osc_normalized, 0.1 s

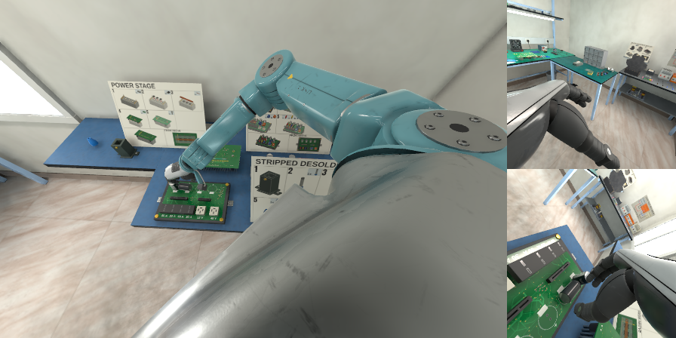R 508 -83 888, 20 -13 -97, 65 76 3, 43, tips 15 18 124, 21 76 125, 4 76 125. L 421 297 1185, 76 11 -64, 15 -99 0, 96, tips 15 12 123, 21 -106 124, 4 -106 125. Base. Head -44 56. Camera 90 -49 1448, 40 -38 -83, -69 -72 0

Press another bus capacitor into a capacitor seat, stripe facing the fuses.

[-0.007, 0.000, -0.001, -0.016, -0.046, 0.162, 0.12, 0.000, 0.000, 0.000, 0.000, 0.000, 0.000, 0.000, 0.000, 0.000, 0.000, 0.000, 0.000, 0.000, 0.000, 0.000, -1.00, 0.000, 0.000, 0.000, 0.000, 0.000, 0.000, 0.000, 0.000, 0.000, 0.000, 0.000, 0.000, 0.000, 0.000]
